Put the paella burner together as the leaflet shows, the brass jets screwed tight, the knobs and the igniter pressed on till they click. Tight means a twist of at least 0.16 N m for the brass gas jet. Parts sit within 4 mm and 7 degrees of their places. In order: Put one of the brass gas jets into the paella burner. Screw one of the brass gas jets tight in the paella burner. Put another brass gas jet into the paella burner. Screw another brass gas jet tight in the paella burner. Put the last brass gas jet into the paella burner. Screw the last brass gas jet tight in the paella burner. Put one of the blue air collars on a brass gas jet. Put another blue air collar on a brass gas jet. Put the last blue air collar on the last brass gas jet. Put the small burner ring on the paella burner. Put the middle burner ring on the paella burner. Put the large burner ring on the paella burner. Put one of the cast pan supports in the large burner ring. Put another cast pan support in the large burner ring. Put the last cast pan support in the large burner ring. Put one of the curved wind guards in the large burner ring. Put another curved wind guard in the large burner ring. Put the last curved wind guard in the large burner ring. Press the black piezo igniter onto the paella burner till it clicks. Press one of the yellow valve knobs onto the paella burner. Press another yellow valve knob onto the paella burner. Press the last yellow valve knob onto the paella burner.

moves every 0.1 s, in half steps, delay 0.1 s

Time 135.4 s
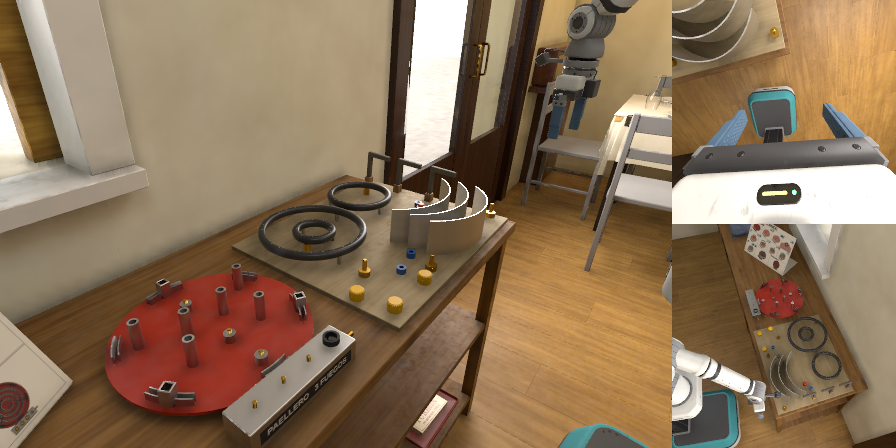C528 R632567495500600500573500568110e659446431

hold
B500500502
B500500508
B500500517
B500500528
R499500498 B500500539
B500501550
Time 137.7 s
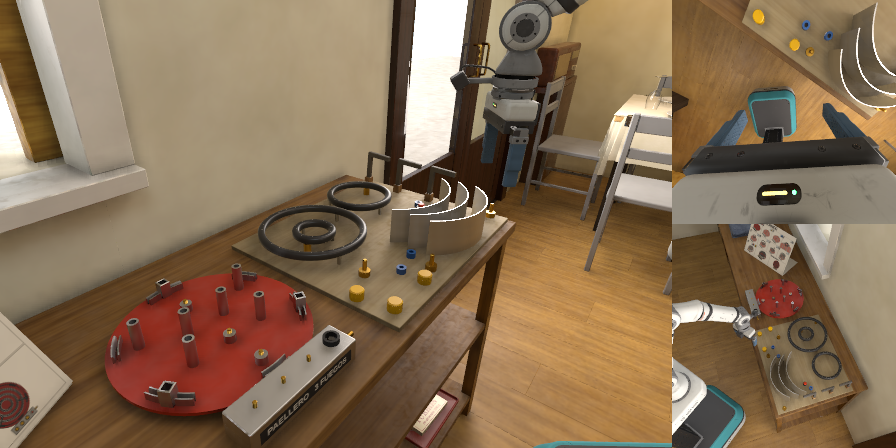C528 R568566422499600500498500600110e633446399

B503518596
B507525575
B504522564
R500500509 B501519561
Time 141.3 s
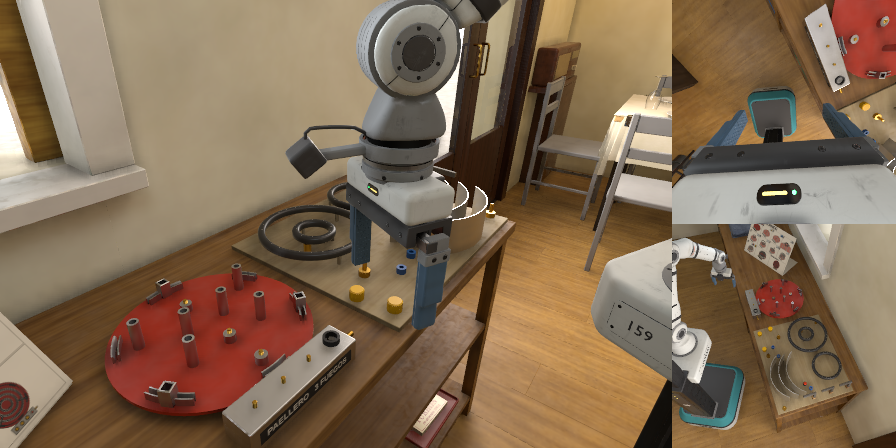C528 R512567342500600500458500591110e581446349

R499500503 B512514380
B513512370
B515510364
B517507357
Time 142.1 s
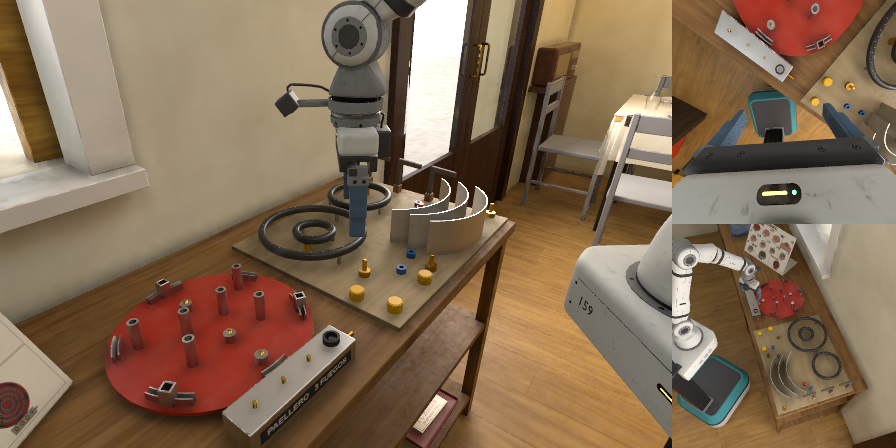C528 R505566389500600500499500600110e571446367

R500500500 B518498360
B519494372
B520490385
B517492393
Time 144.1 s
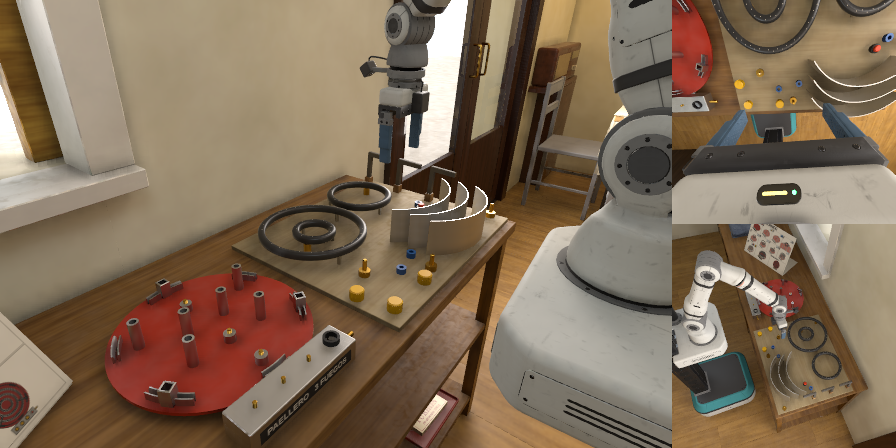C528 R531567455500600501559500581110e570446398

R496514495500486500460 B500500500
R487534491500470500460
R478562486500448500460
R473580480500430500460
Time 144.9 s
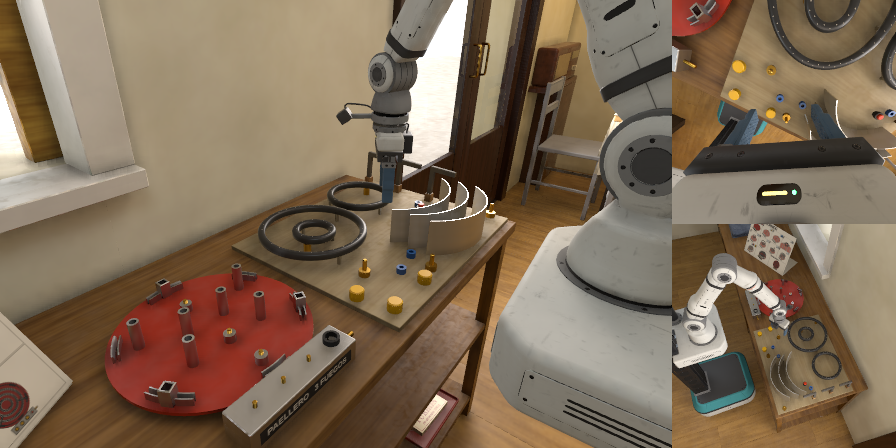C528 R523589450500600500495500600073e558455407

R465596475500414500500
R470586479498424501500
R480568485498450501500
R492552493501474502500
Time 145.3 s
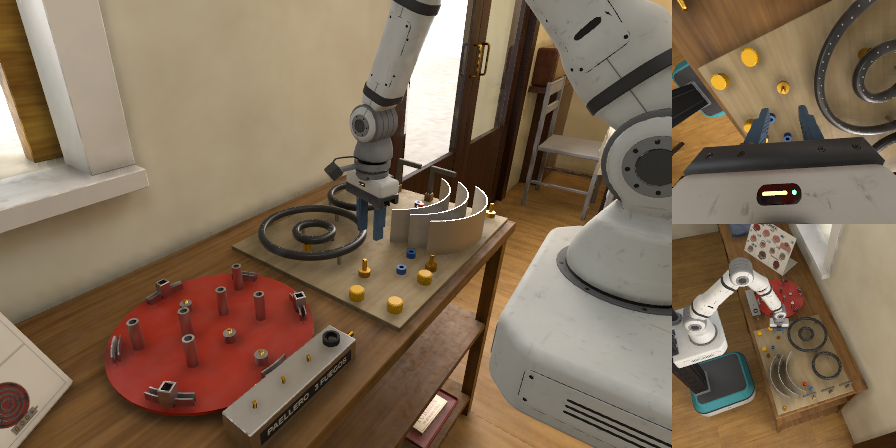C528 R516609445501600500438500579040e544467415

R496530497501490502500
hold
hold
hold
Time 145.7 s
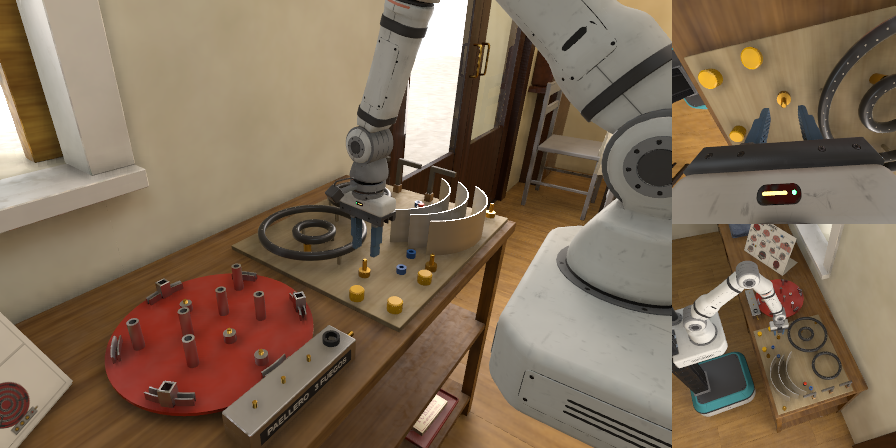C528 R515616444500600500429500571040e540472418

hold
R499520498
R496540497
R497554499
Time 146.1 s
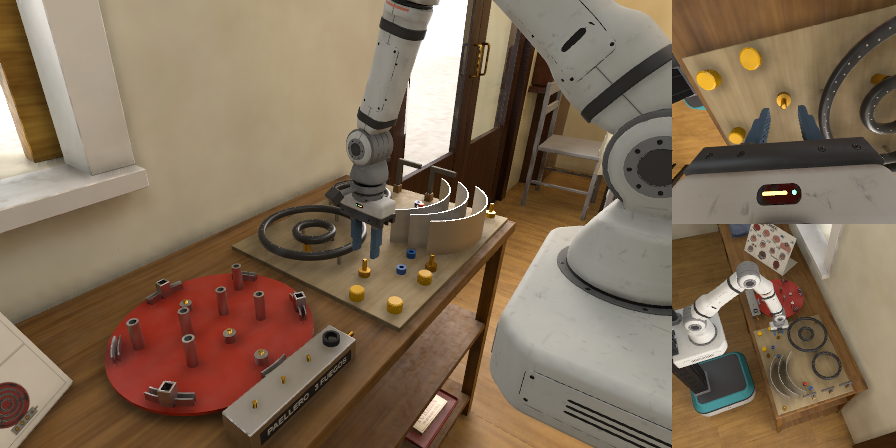C528 R515619443500600500430500571040e539473418

R499550498
R502544499
R500536500
R500524500
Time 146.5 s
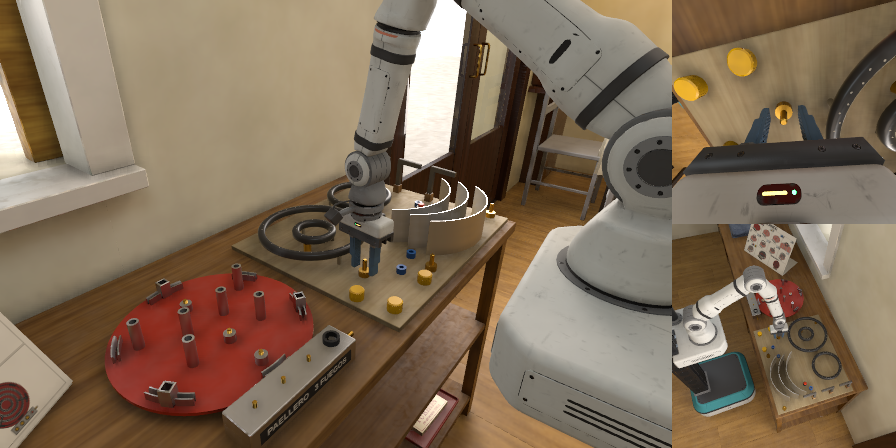C528 R514629443500600500430500571040e535481423

hold
hold
R500498500502500499460
hold
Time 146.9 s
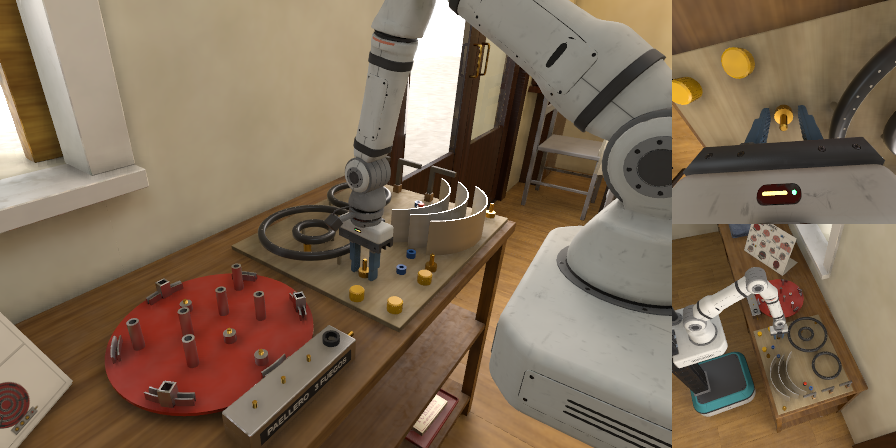C528 R514631443500600500430500571040e534484424

hold
hold
hold
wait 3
R499476498
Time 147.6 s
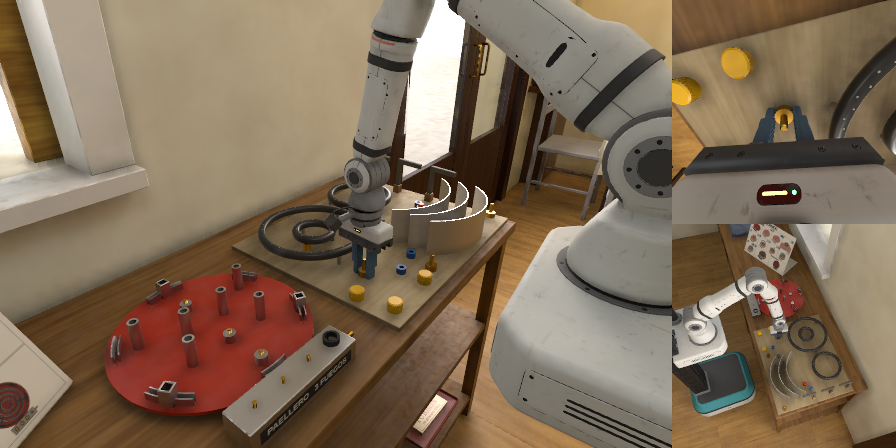C528 R514631443500600501430500571025e533483424

R497452495500496500500
R489446483500488500500
R477456467500478500500
R457472443500464500500
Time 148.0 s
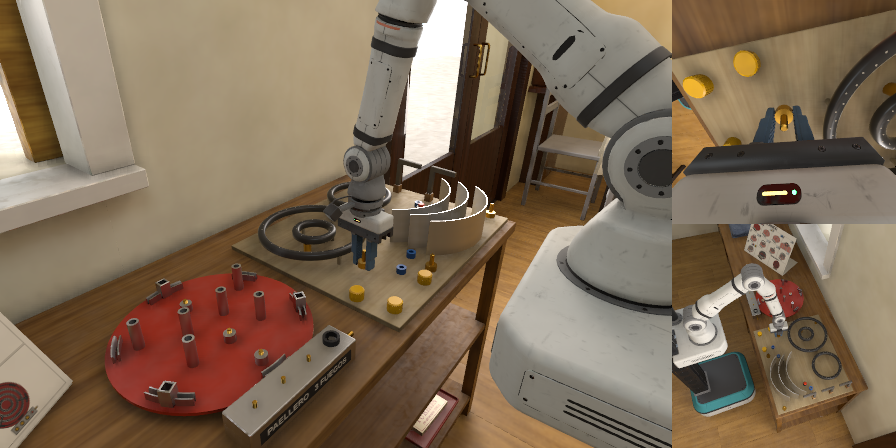C528 R513623442500600501427500568025e536477420

R442482422498448501500
R430488401497436499500
R422488389500428500500
R416488383500424500500
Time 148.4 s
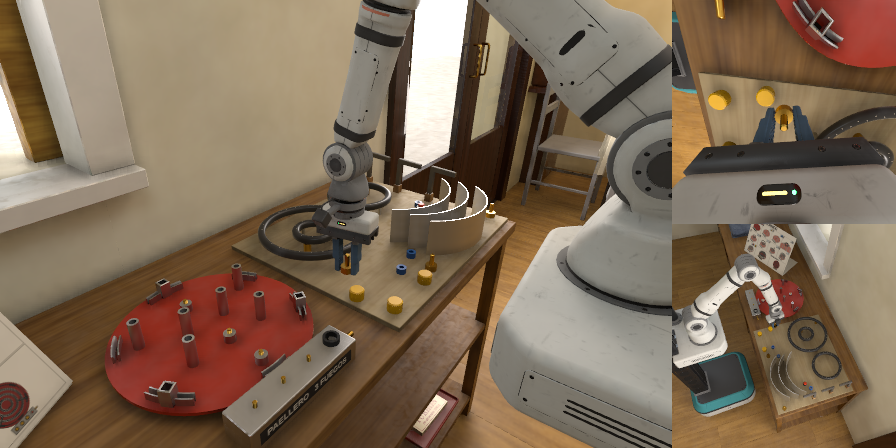C528 R502619427501600500408500540025e530474408

R416488383498422501500
R416490383498422501500
R417490385498424501500
R423490391498430501500
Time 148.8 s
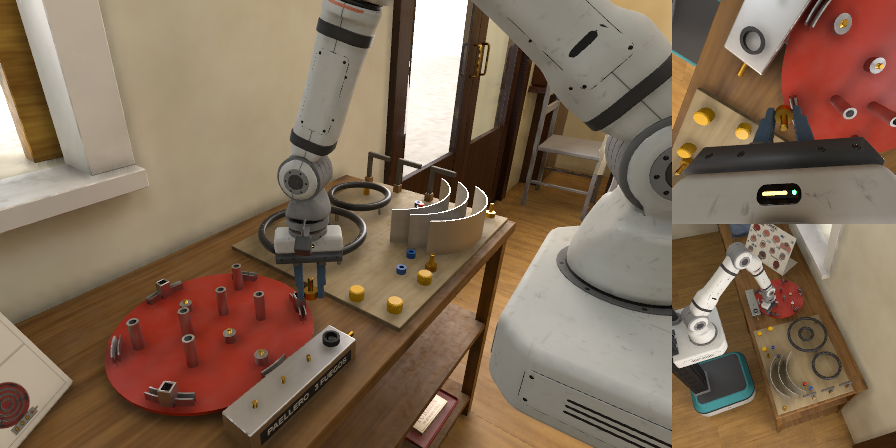C528 R485617402500600501401501486025e521473389

R431492404498438501500
R447498428498452501500
R463508451498468501500
R481524476498484501500
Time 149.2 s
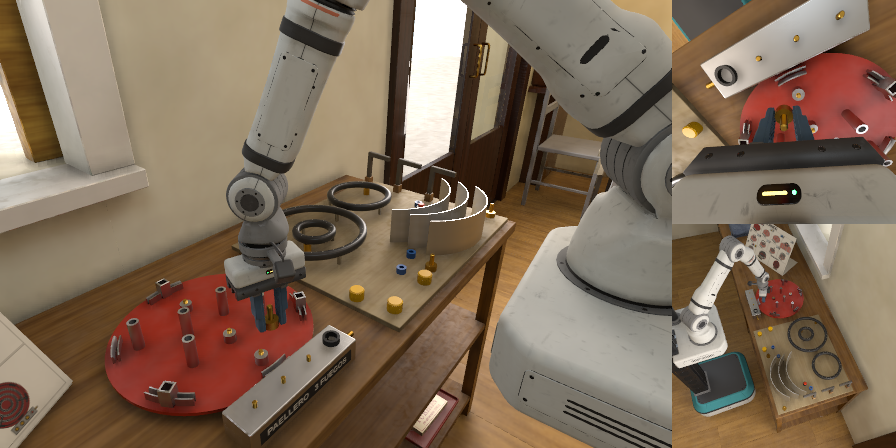C528 R471615382500600501417501444025e516475375

R493534490500492500500
R499526498500498500500
hold
hold
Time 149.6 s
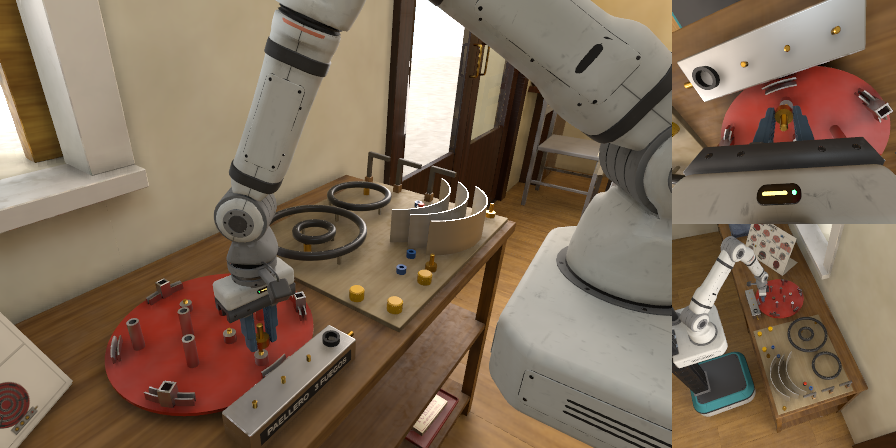C528 R469621379500600500422501438025e512480373

hold
hold
R500500500
R499504498
R496508497498500501500
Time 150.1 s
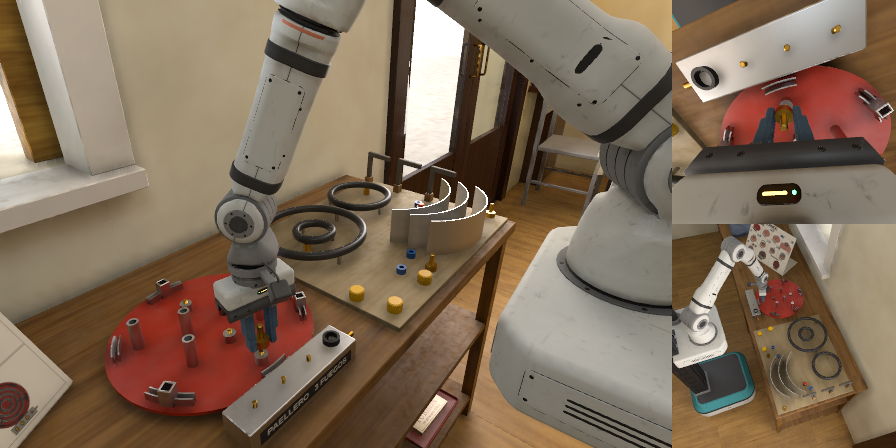C528 R469621379500600500422500438025e512480374

R496510497
R499510498
R501512497
R502512499
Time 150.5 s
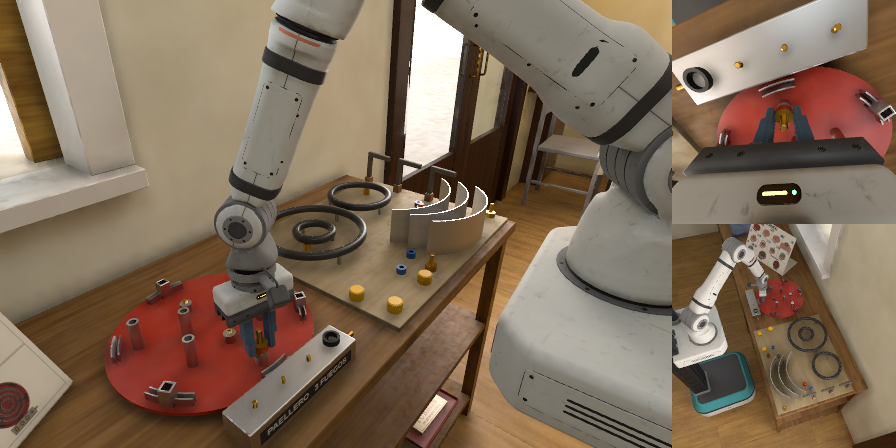C528 R468623378500600500422500438025e511482374

hold
hold
R501504502500548500500
R499504503500598500500
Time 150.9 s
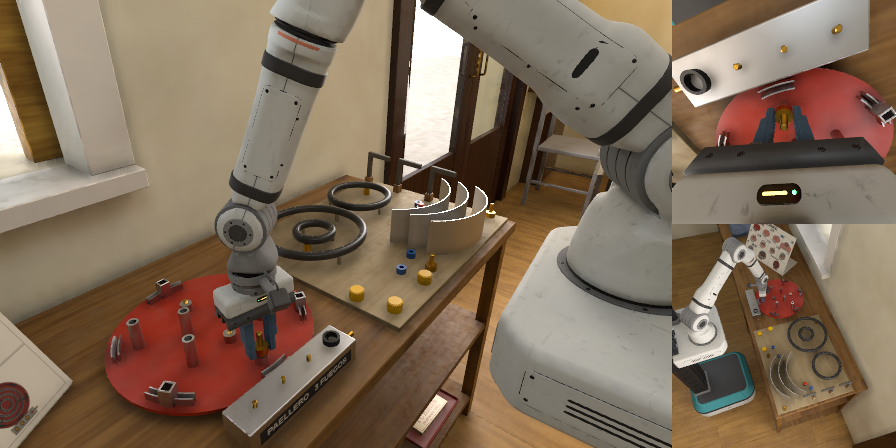C528 R468624378500600499420499440025e510483374

R498504501500622500500
R498504501500624500500
R498504501500624500500
R499504503500624500500
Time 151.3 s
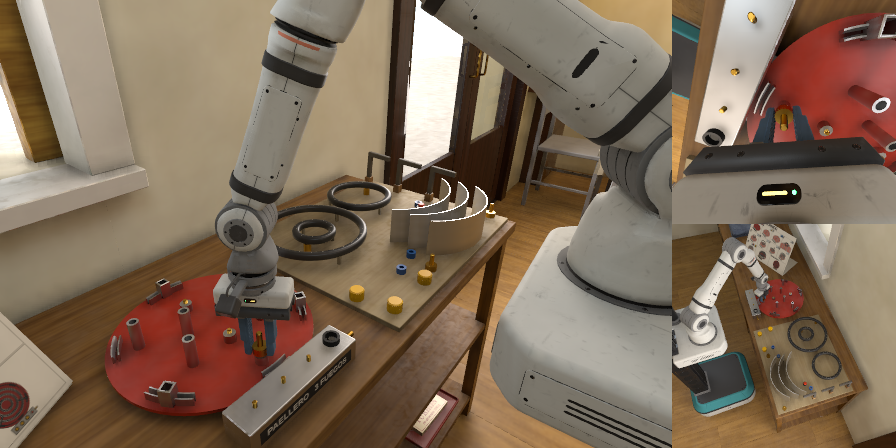C528 R468624378499600499402499520025e510483374

R499504503500624500500
R499504503500624500500
R499504503499624498500
R499504503499626498500
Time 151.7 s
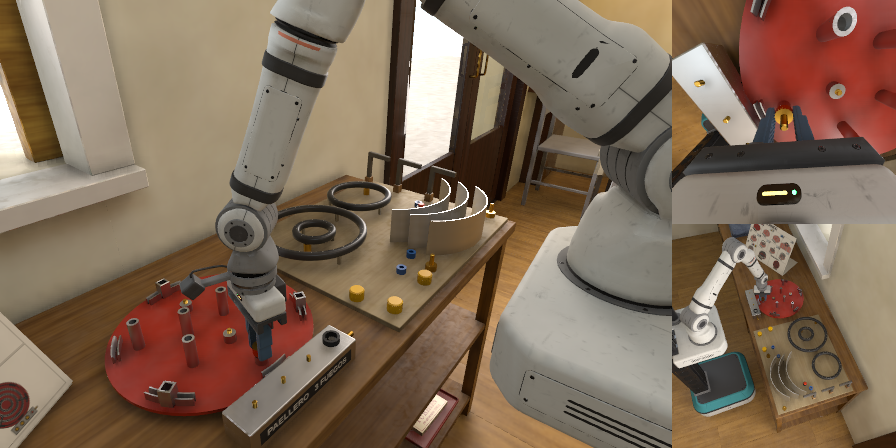C528 R468624378499600500453500588025e510483373

R499504503500626500500
R499504503500624500500
R499504503500624500500
R499504503500624500500
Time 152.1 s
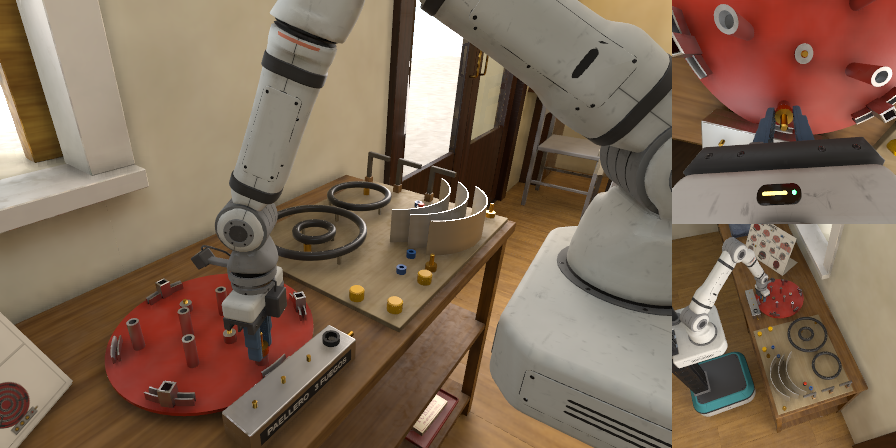C528 R468624378499600500538501592025e510483374

R499504503500624500500
R499504503500624500500
R499504503500624500500
R499504503500626500500
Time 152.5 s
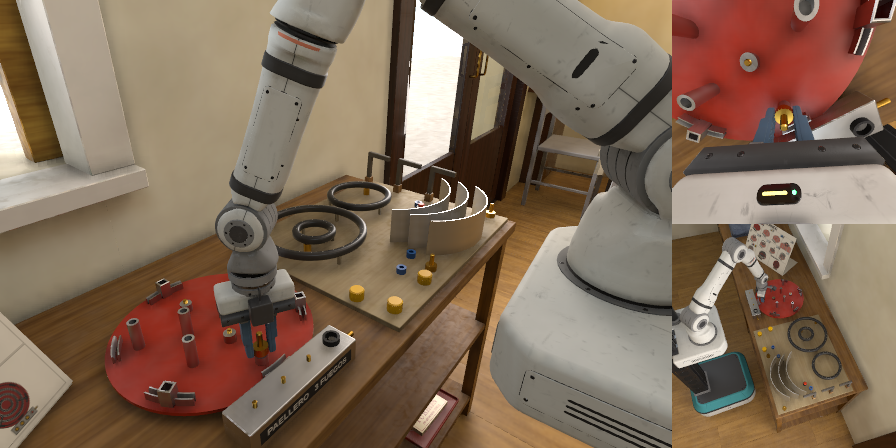C528 R468624378499600500596501530025e510483374

R499504503500626500500
R499504503500624500500
R501504502500624500500
R501504502500624500500
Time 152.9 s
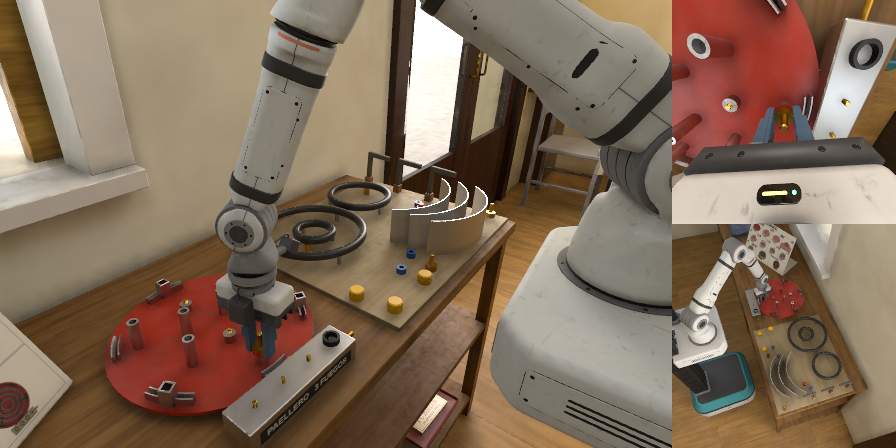C528 R468624378499600500584500445025e510483374

R501504502500624500500
R501504502500618500515
R501504502500576500508
R501504502500530500500
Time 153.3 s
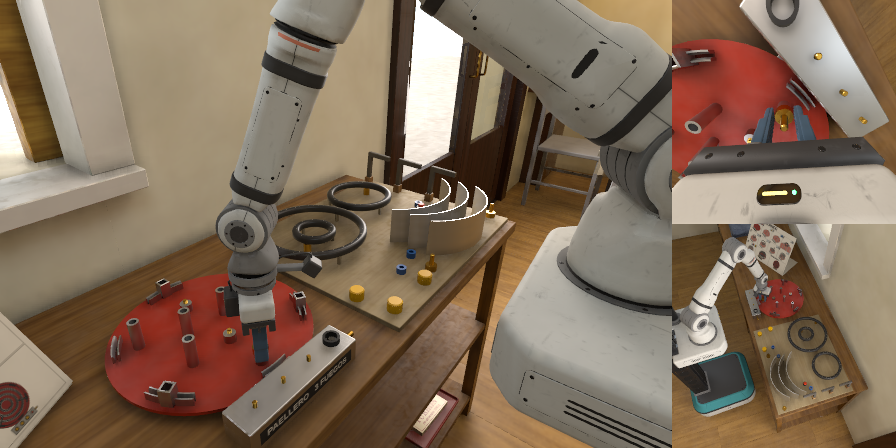C528 R468625378499600500515500401032e510483374

R500500500500506500500
R500500500500494500500
R500500500500454500500
R500500500500410500500
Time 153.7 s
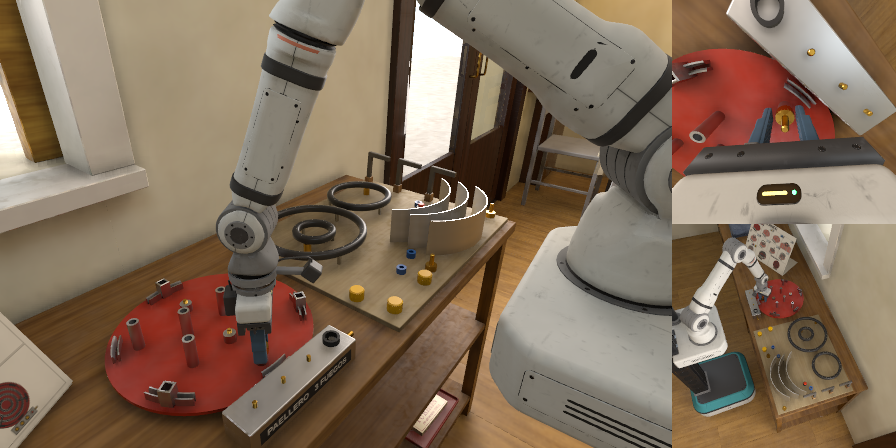C528 R468625378499600500514500401033e510483374

R500498500500388500500
R500500500500384500500
R498500501500384500500
R500500500500384500500
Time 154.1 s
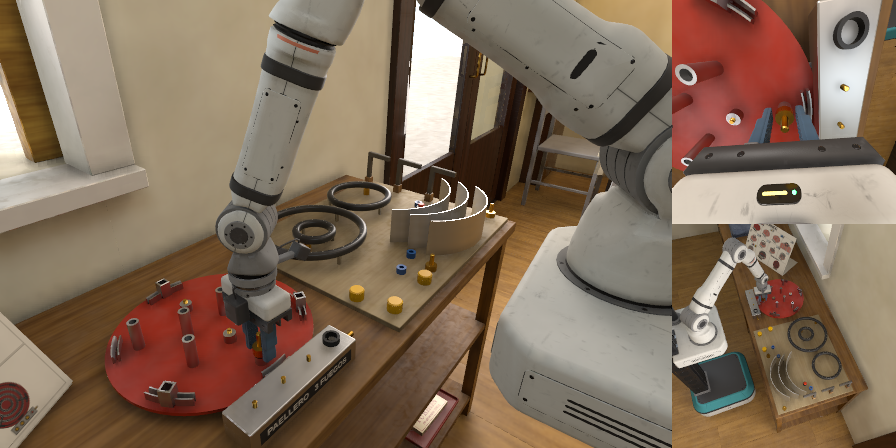C528 R468625379500600500580500440033e510483374

R500498500500384500500
R499500498500384500500
R499500498500384500500
R500500500500384500500
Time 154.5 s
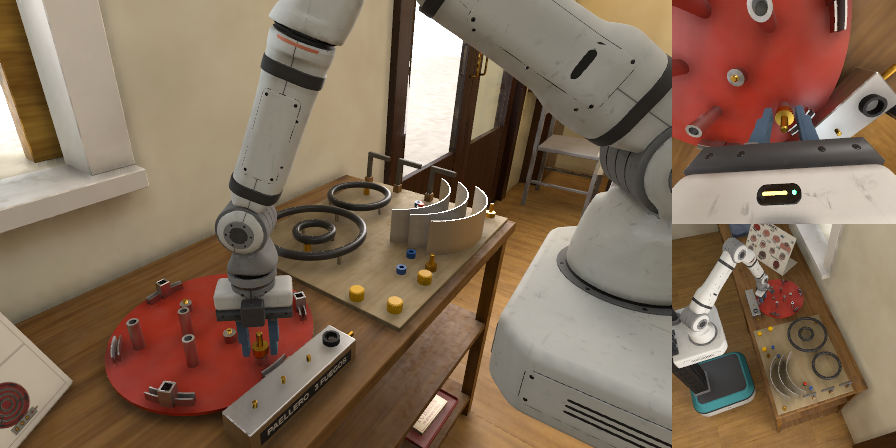C528 R468625378500600500598500519033e510483374

R500498500500384500500
R500500500500384500500
R500500500500384500500
R500500500500384500500
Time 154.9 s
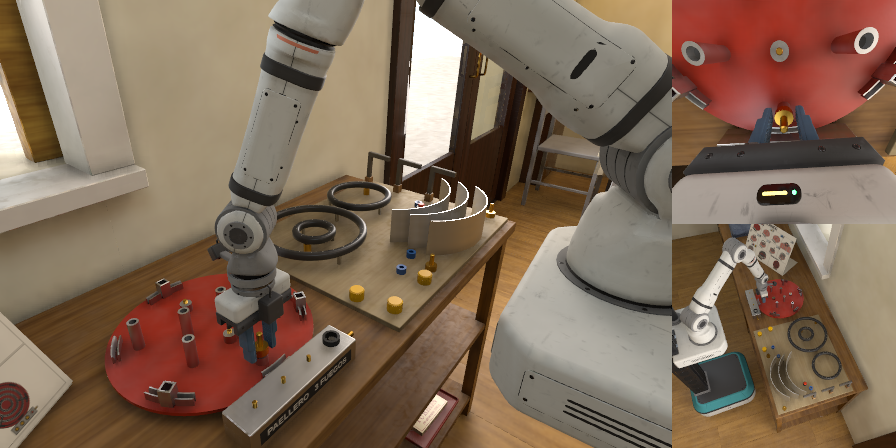C528 R468625378499600500552500585033e510483374

R502500499500384500500
R502500499500384500500
R500500500500384500500
R500498500500382500500
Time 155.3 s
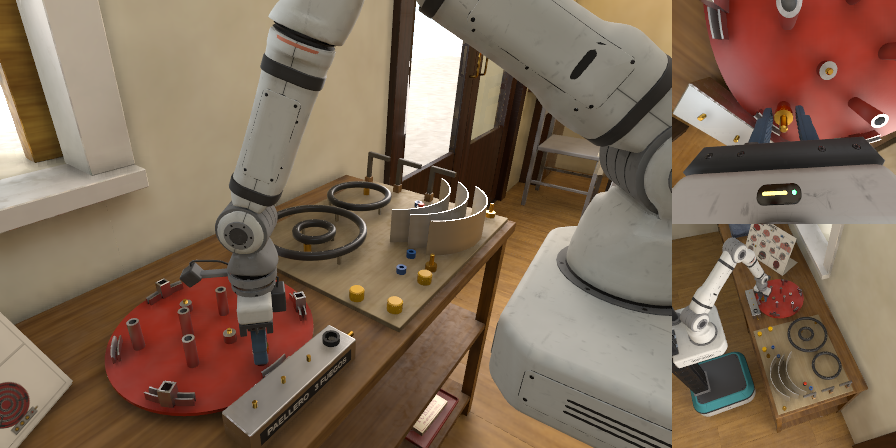C528 R468625378499600500472500596033e510483374

R500500500500382500500
R500500500500384500500
R501500502500384500500
R501498502500384500500
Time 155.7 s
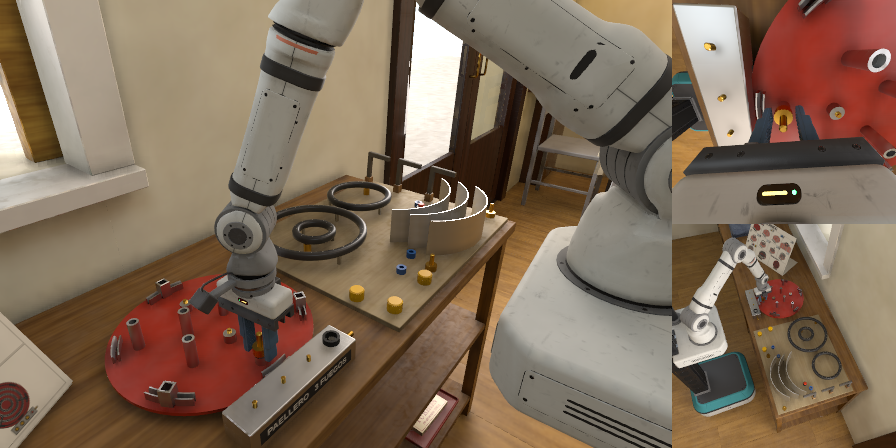C528 R468625378500600500410500543033e510483374

R500498500501384502500
R499500498501384502500
R500500500500384500500
R500500500500384500500
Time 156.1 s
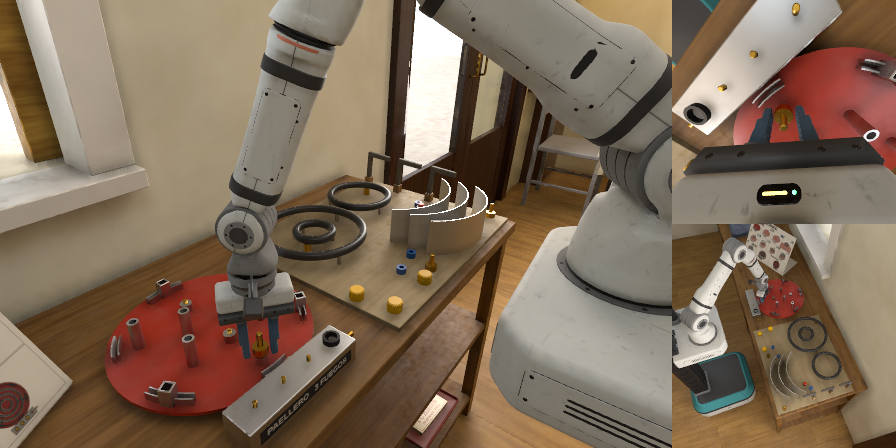C528 R468625378499600500407499463033e510483374

R500500500500384500500
R502500499500392500467
R500500500500430500500
R500500500500472500500
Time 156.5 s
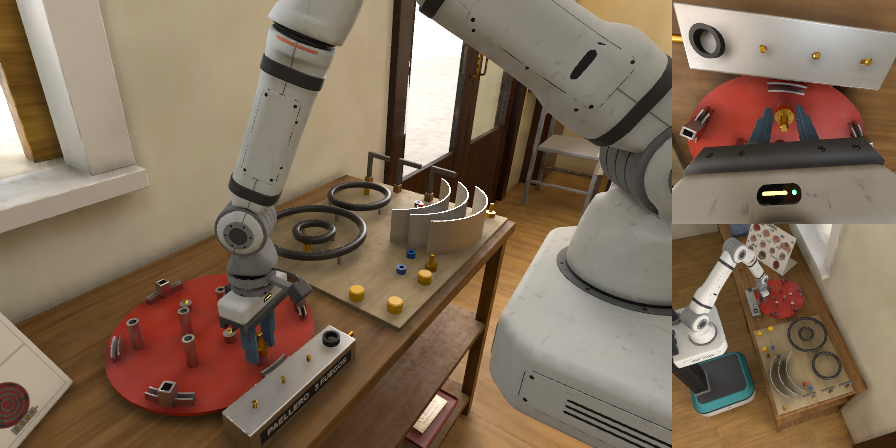C528 R468625378500600500460500408033e510483374

hold
hold
hold
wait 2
R501500502500546500500
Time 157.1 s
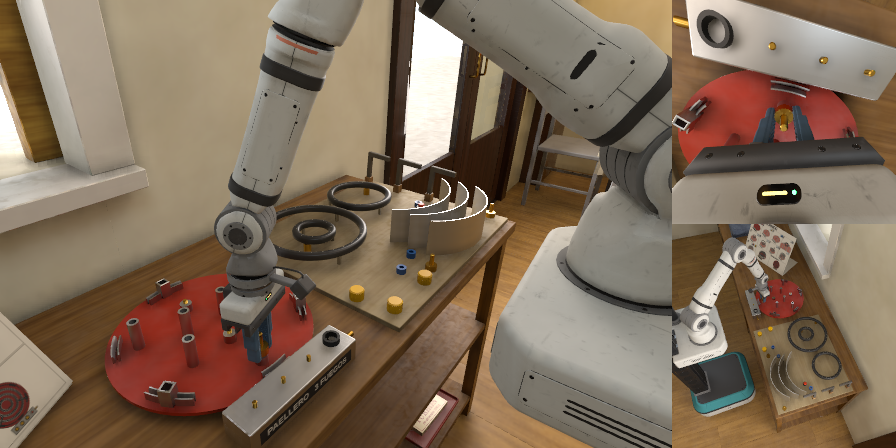C528 R468625378500600500465500406025e510483373

R501500502500592500500
R501500502500614500500
R500500500500616500500
R500500500500616500500
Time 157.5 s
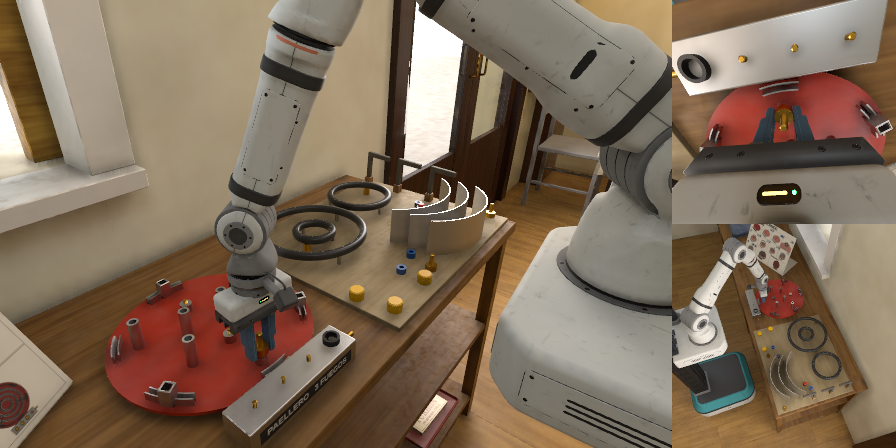C528 R468625378500600500424500436025e510483374

R500500500500616500500
R500500500500616500500
R500500500500616500500
R500500500500616500500
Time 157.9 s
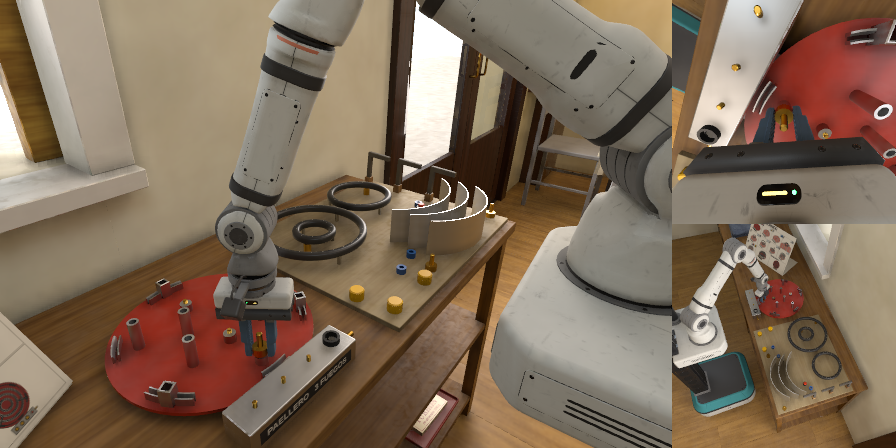C528 R468625378500600500401500513025e510483374

R498500501500616500500
R498500501500616500500
R498500501500616500500
R498500501500616500500
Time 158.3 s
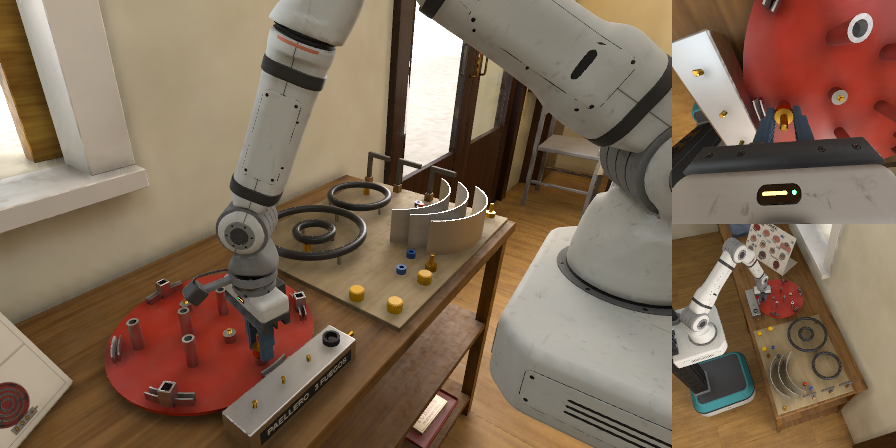C528 R469625378500600500443500582025e510483374

R498500501500616500500
R496500502500616500500
R496500502500616500500
R496500502500616500500
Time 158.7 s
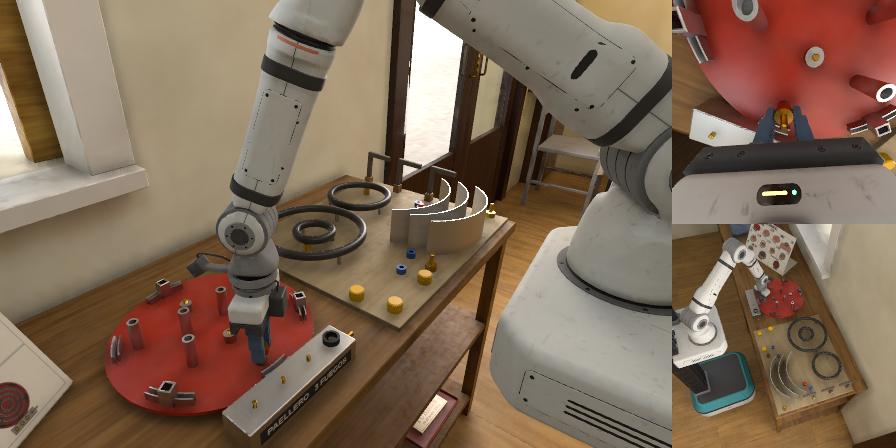C528 R469625378500600500522500598025e510483373

R497500504500616500500
R497500504500616500500
R497500504500616500500
R497500504500616500500
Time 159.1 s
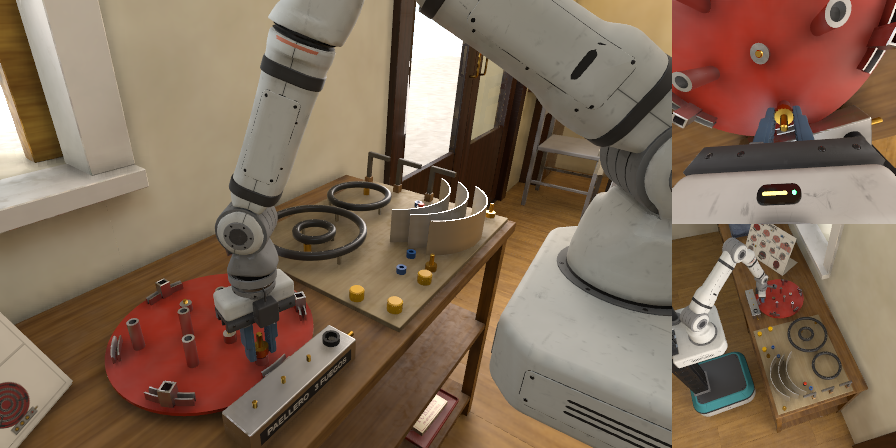C528 R468625378500600499587500550025e510483374

R498500505500616500500
R500500504502616499500
R500500504502616499500
R500500504502616499500
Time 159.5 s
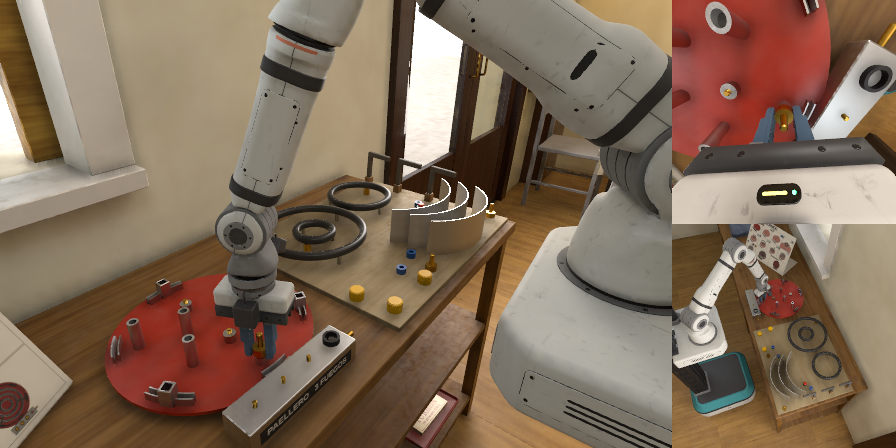C528 R468625378499600499595500470025e510483374

R500500504500616500500
R502500504500616500500
R502500504502610499514
R502500504501570497507
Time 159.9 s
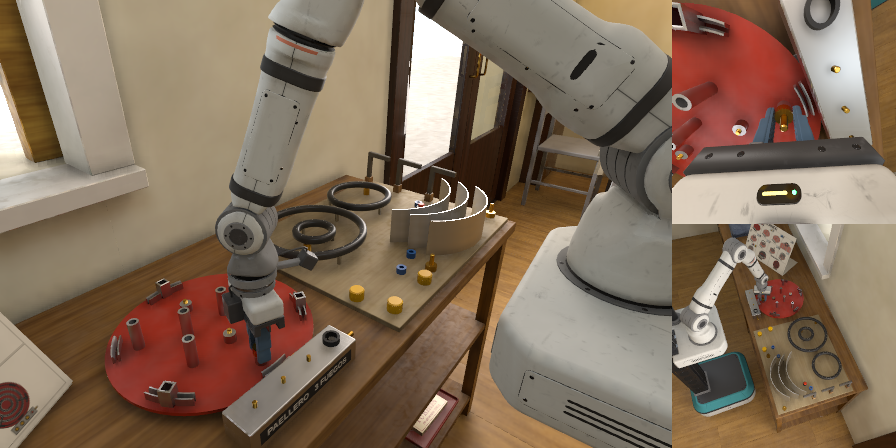C528 R468625378499600500542500409025e510483374

R501500502500528500500
hold
R500498500500492500500
R502498499500452500500
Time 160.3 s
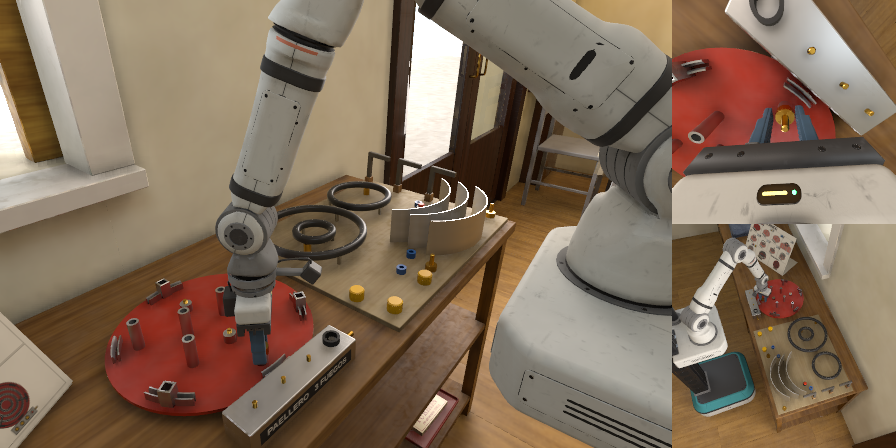C528 R468625378499600500511500401032e510483374

R500500500500412500500
R500500500500388500500
R500500500500384500500
R500500500500384500500
